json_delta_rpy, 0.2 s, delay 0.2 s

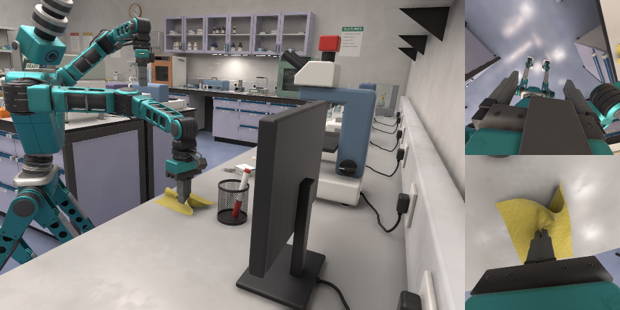R 498 -486 14, 0 0 -100, -85 -53 0, 2. L 409 -11 316, 0 0 -100, 0 -100 0, 94. Camera 363 -1320 388, 31 91 -27, 95 -30 5

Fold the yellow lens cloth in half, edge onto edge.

{"right": {"position": {"x": -0.4, "y": 0.3, "z": 26.1}, "grip": 0.00}}
